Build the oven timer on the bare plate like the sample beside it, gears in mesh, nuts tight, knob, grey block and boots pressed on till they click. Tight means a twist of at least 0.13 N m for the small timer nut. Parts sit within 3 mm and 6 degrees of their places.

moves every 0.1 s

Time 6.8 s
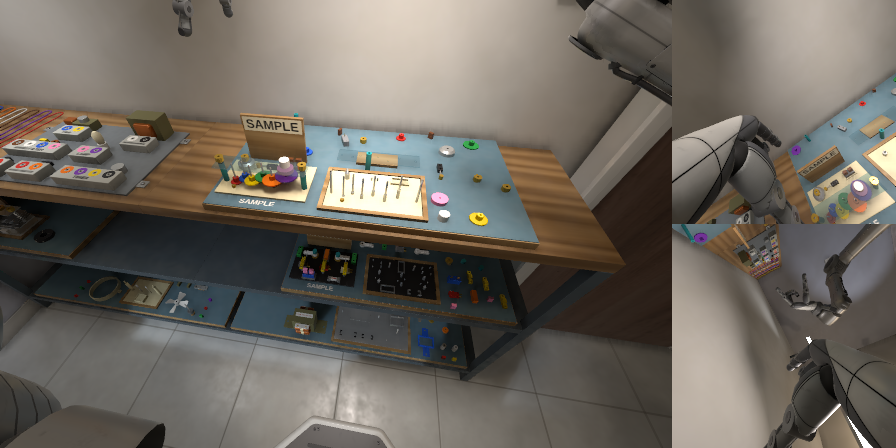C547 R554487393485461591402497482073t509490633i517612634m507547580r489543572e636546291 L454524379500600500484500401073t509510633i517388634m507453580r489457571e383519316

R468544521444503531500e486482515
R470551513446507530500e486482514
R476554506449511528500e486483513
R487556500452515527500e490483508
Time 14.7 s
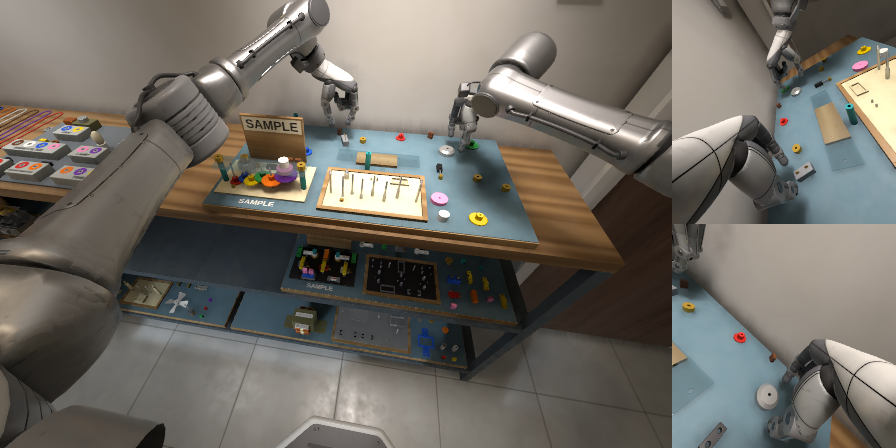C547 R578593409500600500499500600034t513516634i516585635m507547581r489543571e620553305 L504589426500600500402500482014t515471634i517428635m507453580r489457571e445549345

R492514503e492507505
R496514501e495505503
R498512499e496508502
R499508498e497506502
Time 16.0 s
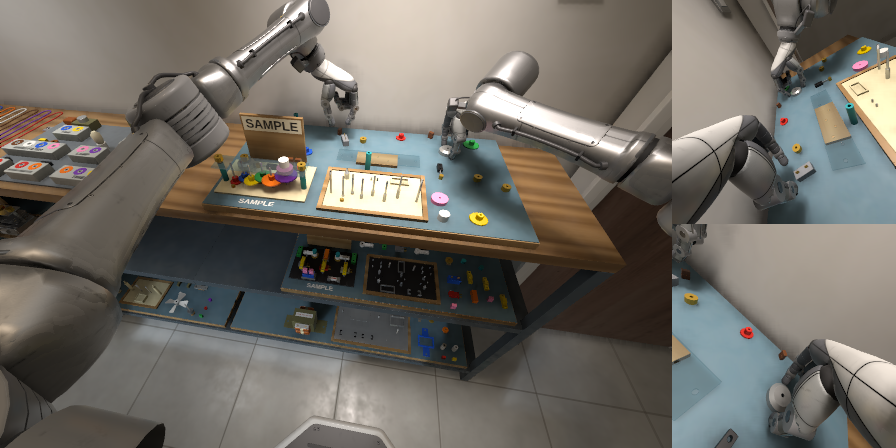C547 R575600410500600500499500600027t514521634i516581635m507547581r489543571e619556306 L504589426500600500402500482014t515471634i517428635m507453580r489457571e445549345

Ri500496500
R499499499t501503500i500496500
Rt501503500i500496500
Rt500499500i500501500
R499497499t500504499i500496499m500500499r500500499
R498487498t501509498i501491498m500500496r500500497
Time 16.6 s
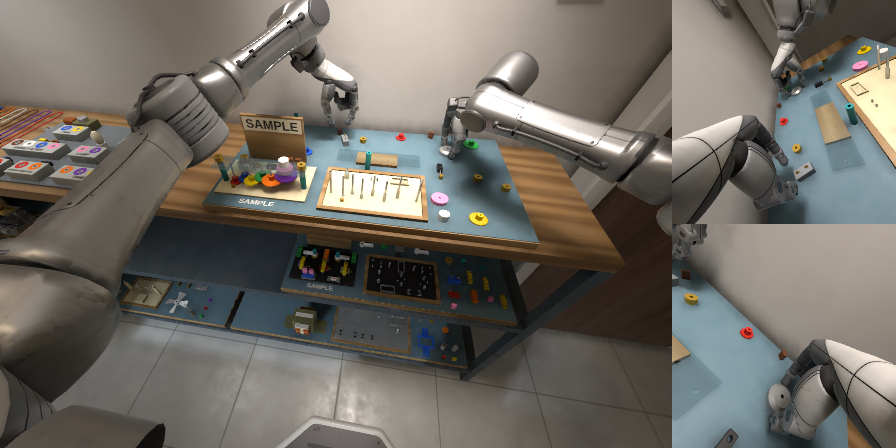C547 R575600410500600500499500600024t514523634i516578635m507547580r489543571e619555306 L504589426500600500402500482014t515471634i517428635m507453580r489457571e445549345

R494476496500498500500t501513498i501487498
R480470490500493500500t500512498m500500496r500500497
R466470484500489500500t500512498m500500497r500500497
R456479480500486500500t501512498m500500497r500500497
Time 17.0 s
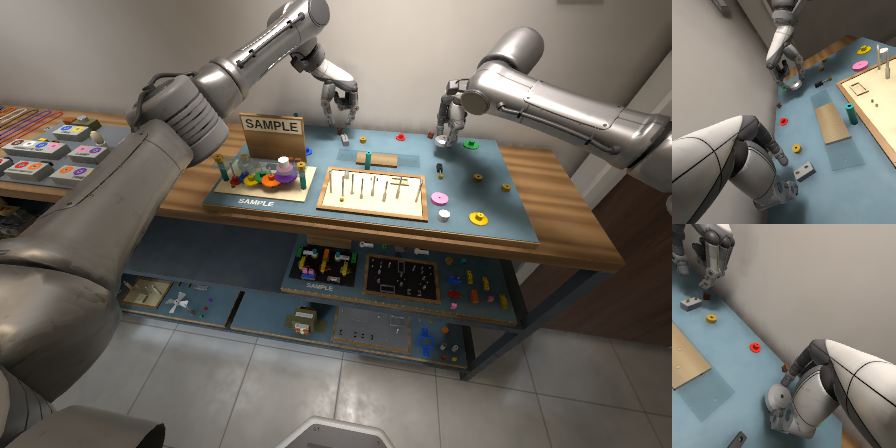C547 R570591408500600500492500600021t514524634i516577635m507547576r489544568e619550307 L504589426500600500402500482014t515471634i517428635m507453580r489457571e445549345

R451489478500484500500t501512498m500500497r500500497
R448495477500483500500t501512498m500500497r500501497e490497507
R448496477500482500500t501512497i502488497m500500497r500501497
R448497476499482501500t501512497m500500497r500501497
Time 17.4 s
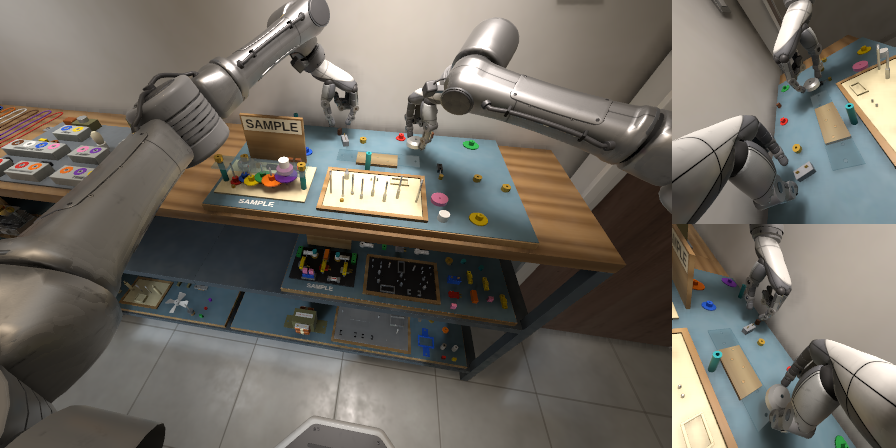C547 R546586398501600501466500594021t514524634i516577635m507547571r489544563e616549309 L504589426500600500402500482014t515471634i517428635m507453580r489457571e445549345

R448497476499483501500t500512497m500500497r500501498
R448497477500483501500t500512498m500501498
R448497477500483500500t500512498m500501498r500501499
R449499477500483500500t500512498m500501499r500501499
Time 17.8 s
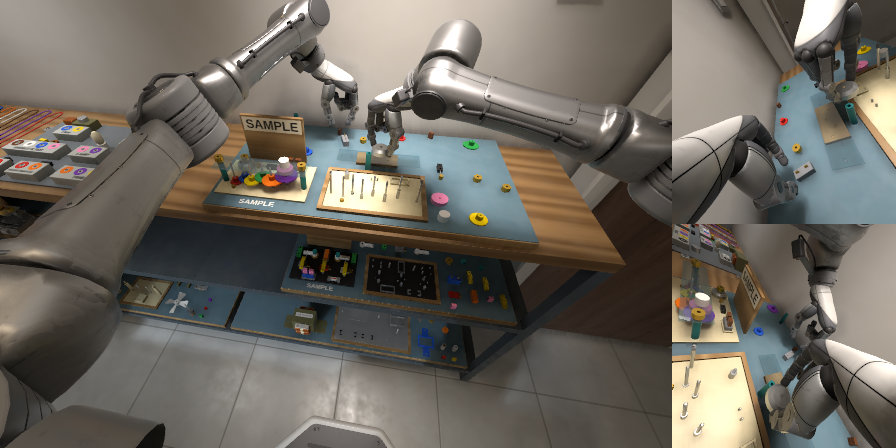C547 R525586388500600500444500583022t514524634i517576635m507548568r489545561e608549313 L504589426500600500402500482014t515471634i517428635m507453580r489457571e445549345

R451502478500483500500t501513498i501489498
R463508483500487501500t501513498
R477512488499492501500t501513498
R490510494t500512497
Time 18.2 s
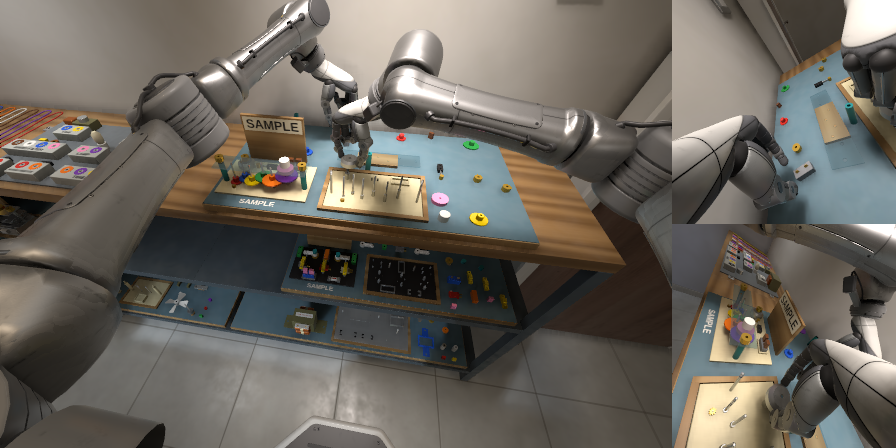C547 R509589381500600500429500570022t514525634i517577635m507548568r489546560e601552317 L505589426500600500402500482014t515471634i517428635m507453580r489457571e445549345

Rt500512497i501488497
Rt500512497
Rt500511498
Rt500512498i501488498
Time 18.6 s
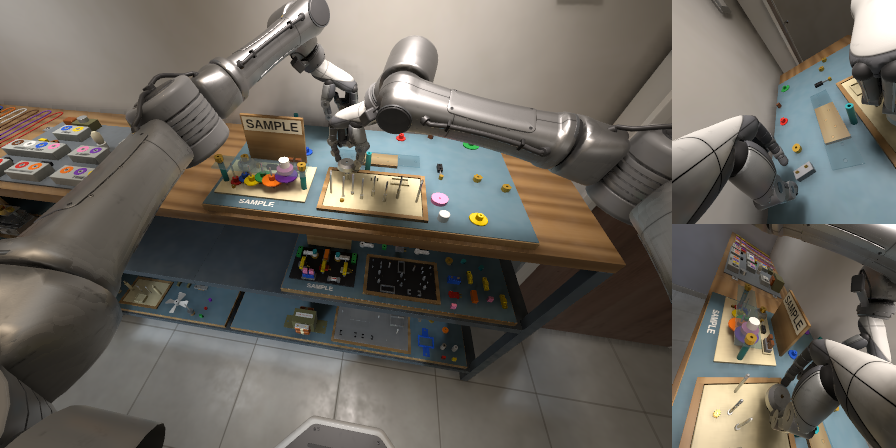C547 R508590381500600500429500570022t514524634i517577635m507548568r489546560e601553317 L505589426500600500402500482014t515471634i517428635m507453580r489457571e445549345

R502499500t500512498
R503499501t500512498
R502500501t500512497
R501502500t500512497e500498500
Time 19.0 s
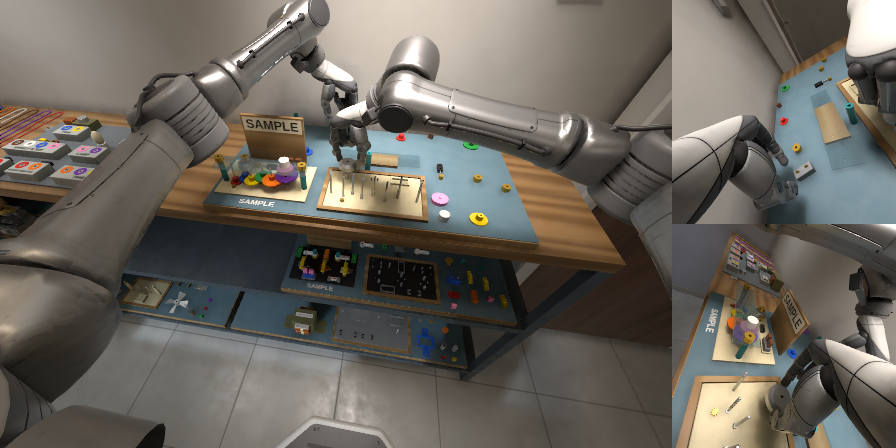C547 R509590381500600500429500570022t514524634i516577635m507548568r489546560e601553317 L504589426500600500402500482014t515471634i517428635m507453580r489457571e445549345

R500502499t500512497e498500501
R500501499t500512498e498501501
Rt500512498
Rt500512498
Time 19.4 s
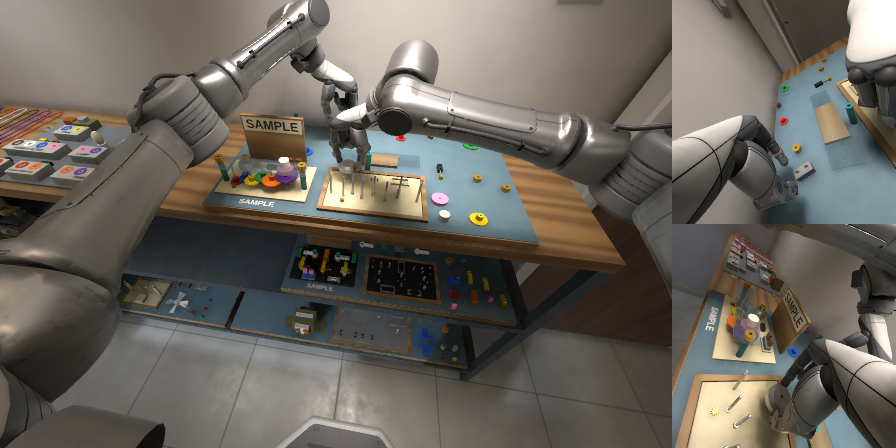C547 R509591382500600499429500570022t514524634i516577635m507548568r489546560e601552317 L504589426500600500402500482014t515471634i517428635m507453580r489457571e445549345

R500499499t500512497
Rt500512497
R500500498t500512497 L501500496
R500505498t500512498 L506505493
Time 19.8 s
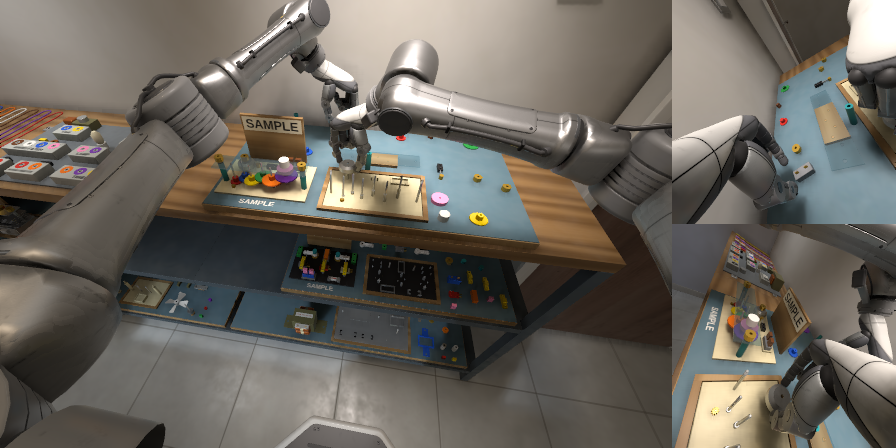C547 R509591381500600500429500570022t514524634i516577635m507548568r489546560e601552317 L505589425500600500402500482014t515471634i517428635m507453580r489457571e445549345

R500512499t500509498i501491498 L510511490500501500500e500506499
R500514499t500503500i500497500 L508515491
R500511499t500499500i500501500 L504516494500501500500
R500506498 L501517496
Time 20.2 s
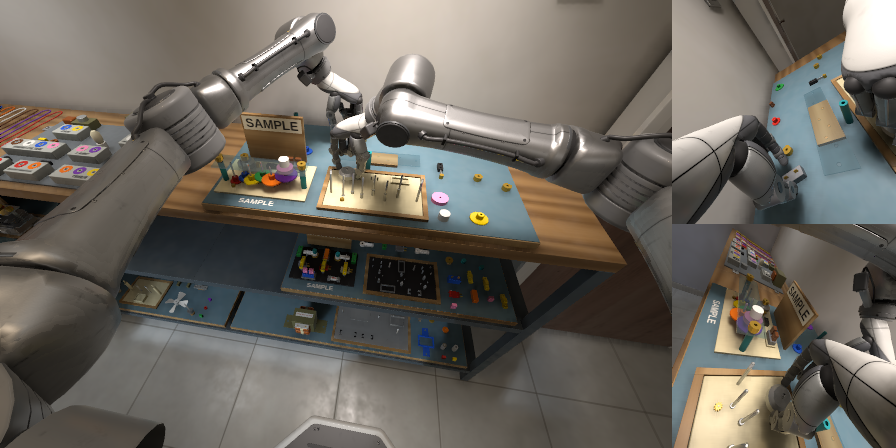C547 R508597381500600500429500570024t514523634i516578636m507548568r489546560e601555317 L508596423500600500401499483014t515471634i517428635m507453580r489457571e443552344

Rt500499500i500501500 L500516497
L500511498
R501497499t499497500i500503500 L500507498
R502486499t499494500i500506500m500499504r500499503
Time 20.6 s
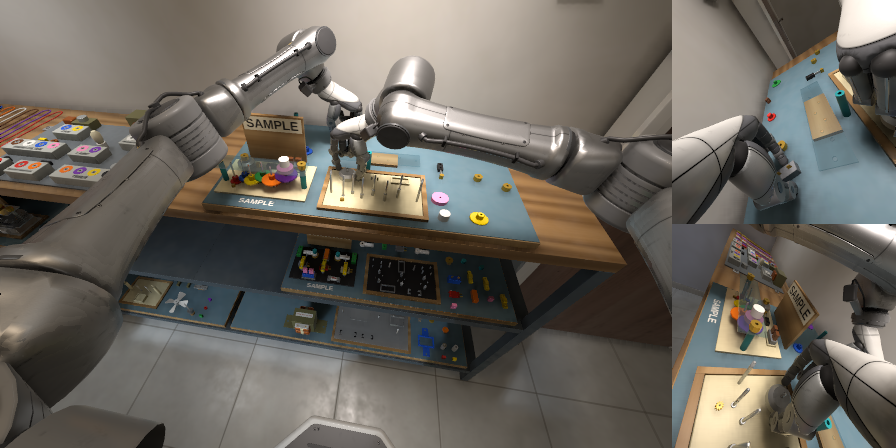C547 R509596381500600500429500570027t514521634i516581636m507548568r489546560e601556317 L508600423500600500401500483014t515471634i517428635m507453580r489457571e443556344

R506475497t499495500m500499506r500498506
R517468494500502500500m500500506r500497507
R529467490500503500500m500500507r500499506 Li499499501
R540473486500505500500m500500506r500500505
